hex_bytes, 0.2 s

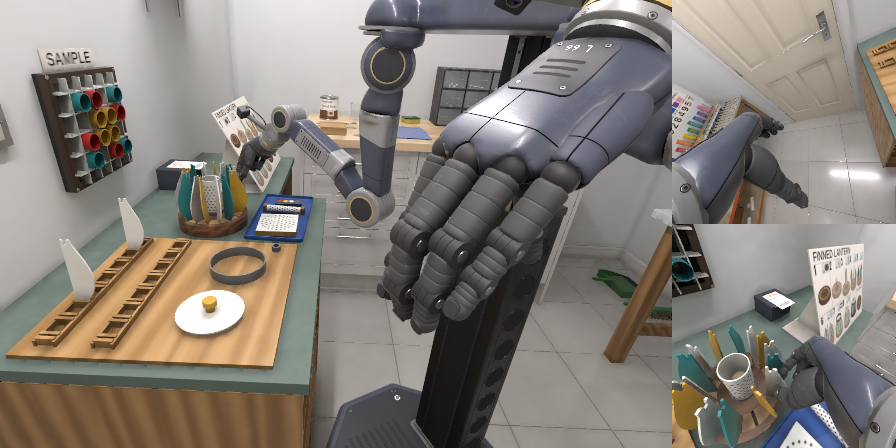R -256 355 990, -42 88 -22, -42 3 91, 7, tips 15 31 125, 15 63 125, 7 44 72, -10 40 64, -21 39 58. L 94 126 203, 0 100 0, 89 0 46, 96, tips 15 12 123, 21 -106 124, 4 -106 125, -13 -107 122, -28 -104 102. Base. Camera 485, 2 44 90, 100 -5 0

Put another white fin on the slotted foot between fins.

80480B7F9800800800EF28008008008008008008017FC8168008008007FB7FE810800800800800800800000800800800800800800800800800800800800800800800800800800
